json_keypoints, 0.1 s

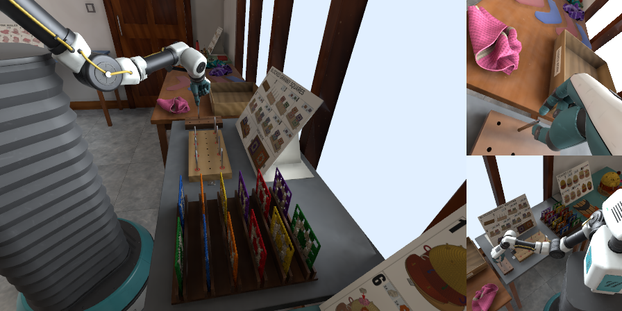R 598 -169 100, 5 4 -100, 81 58 6, 7, tips 15 31 124, 15 62 125, 6 44 74, -10 40 66, -21 39 59. Base. Camera -79 -847 445, 68 48 -56, 59 -81 3
{"arm": {"points": [592.2, -173.8, 219.9, 587.0, -176.9, 99.2, 609.1, -161.2, 101.0], "thumb": [14.5, 30.9, 124.4], "index": [15.4, 62.2, 125.2], "middle": [6.2, 43.8, 74.1], "ring": [-10.1, 40.2, 65.8], "little": [-21.1, 39.3, 59.3]}, "base": [0.0, 0.0, 0.000]}

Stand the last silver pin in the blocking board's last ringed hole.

{"arm": {"points": [592.3, -174.8, 207.5, 587.6, -177.8, 86.9, 609.3, -162.4, 88.6], "thumb": [14.5, 30.3, 124.5], "index": [15.2, 62.0, 125.1], "middle": [6.2, 43.2, 73.7], "ring": [-10.2, 40.1, 65.8], "little": [-20.8, 39.3, 59.3]}}
